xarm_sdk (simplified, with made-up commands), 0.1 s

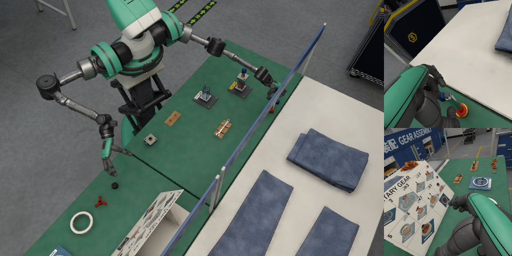R 526 -449 271, 70 26 -67, 34 -94 -2, 96, tips 15 -12 123, 21 106 124, 4 106 125, -13 107 122, -28 104 102. L 669 506 126, 25 -9 -96, -36 -93 -1, 27, tips 17 -18 106, 16 -76 108, 6 -43 74, -10 -40 66, -21 -39 59. Base. Camera 1215 -637 1574, -41 36 -84, 65 76 2
right.set_servo_cartesian([525.8, -448.5, 270.6, -178.4, -48.1, 18.6])
right.set_gripper_position(850)
right.move_thumb(15.0, -12.0, 123.1)
right.move_index(21.1, 105.7, 124.2)
right.move_middle(3.9, 106.3, 125.3)
right.move_ring(-12.5, 106.7, 121.6)
right.move_little(-28.1, 104.4, 102.2)
left.set_servo_cartesian([669.1, 505.8, 125.7, -179.5, -15.3, -21.2])
left.set_gripper_position(235)
left.move_thumb(16.6, -18.0, 106.2)
left.move_index(16.2, -75.7, 107.6)
left.move_middle(6.1, -43.4, 73.8)
left.move_ring(-9.7, -39.8, 65.8)
left.move_little(-21.0, -39.0, 59.5)
base.move(0.0, 0.0, 0.0)

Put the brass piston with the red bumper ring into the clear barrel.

right.set_servo_cartesian([525.6, -448.6, 270.6, -178.2, -48.1, 18.4])
left.set_servo_cartesian([669.0, 504.9, 148.9, -179.4, -7.8, -27.2])
left.set_gripper_position(236)
left.move_thumb(16.5, -18.1, 106.2)
left.move_index(16.5, -76.2, 107.6)
left.move_middle(6.1, -43.9, 74.0)
left.move_ring(-9.7, -39.9, 66.0)
left.move_little(-20.7, -39.0, 59.5)
